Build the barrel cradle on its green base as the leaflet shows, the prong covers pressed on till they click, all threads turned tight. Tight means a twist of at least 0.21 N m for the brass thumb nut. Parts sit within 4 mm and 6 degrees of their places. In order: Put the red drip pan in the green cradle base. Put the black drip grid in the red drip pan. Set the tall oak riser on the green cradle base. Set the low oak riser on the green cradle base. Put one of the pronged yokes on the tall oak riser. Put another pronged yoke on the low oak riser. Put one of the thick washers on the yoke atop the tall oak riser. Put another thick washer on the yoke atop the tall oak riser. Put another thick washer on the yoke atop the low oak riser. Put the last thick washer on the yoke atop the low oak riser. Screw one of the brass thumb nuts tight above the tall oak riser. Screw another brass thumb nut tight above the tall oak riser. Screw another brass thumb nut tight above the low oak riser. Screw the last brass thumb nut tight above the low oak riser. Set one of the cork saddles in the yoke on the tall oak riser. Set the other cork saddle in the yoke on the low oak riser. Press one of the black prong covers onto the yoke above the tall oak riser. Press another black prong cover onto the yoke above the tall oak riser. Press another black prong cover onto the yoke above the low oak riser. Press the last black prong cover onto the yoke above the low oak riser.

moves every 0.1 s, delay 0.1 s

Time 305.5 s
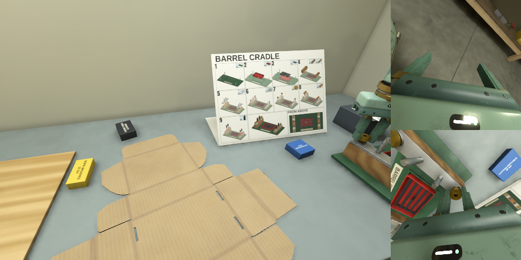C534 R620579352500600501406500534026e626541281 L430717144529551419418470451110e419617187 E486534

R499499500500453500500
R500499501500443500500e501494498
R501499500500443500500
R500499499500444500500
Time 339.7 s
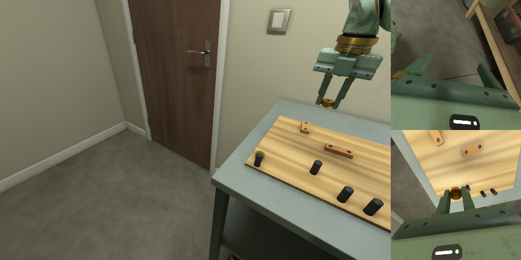C534 R590554355499600501584501445027e614520290 L431717144529551419418470451110e419617187 E486534

R531499488500460499500
R531499488500460499500
R532499489500460500500
R533499489500460500500e512507489
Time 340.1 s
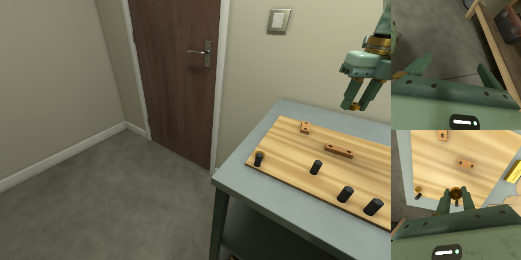C534 R603554351499600501600501500027e620521283 L431717144529551419418470451110e419617187 E486534

R532499489500461500500e511508490
R531499489500461499500e510508490
R532498489500460499500e509507490
R532499489500460500500e508506491
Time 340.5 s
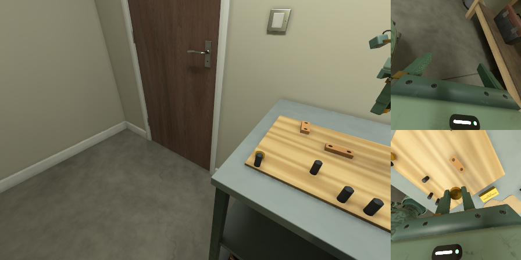C534 R617554346500600501584500554027e625524278 L430717144529551419418470451110e419617187 E486534

R532499489500460500500e508507491
R530499489500462499500
R526499490500467499500
R520499493499474500500
